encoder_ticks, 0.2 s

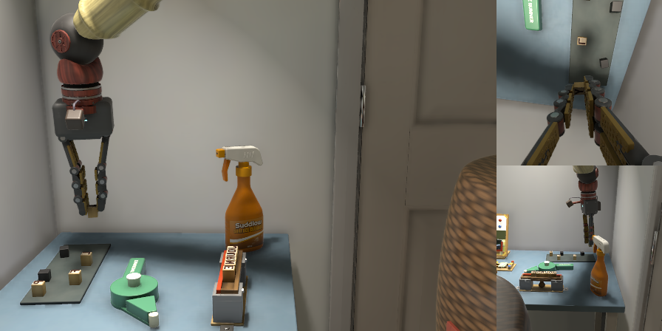R joints 35 39 48 34 -5 56 59, 646 -449 99, 0 -8 -100, 100 -2 0, 15. Torso joints 128. Base. Camera 542 492 381, -18 -95 -24, -98 19 -1
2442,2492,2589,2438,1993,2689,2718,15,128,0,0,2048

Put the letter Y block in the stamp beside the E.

2432,2372,2664,2530,1998,2635,2547,0,127,0,0,2048
